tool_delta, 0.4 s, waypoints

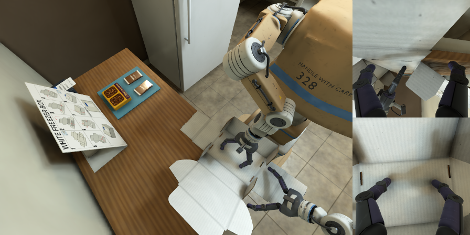R 192 736 167, -34 90 -29, -65 -1 76, 91, tips 0 -53 145, 0 54 146. L 282 731 43, -55 67 49, -62 6 -78, 126, tips 0 87 138, 0 -87 139. Base. Camera 1574, -7 89 45, 100 8 0

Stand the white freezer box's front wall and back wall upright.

R497500506500499500498t500500500i500498501 L498500503502499503500t500501499i500499499 B500500500
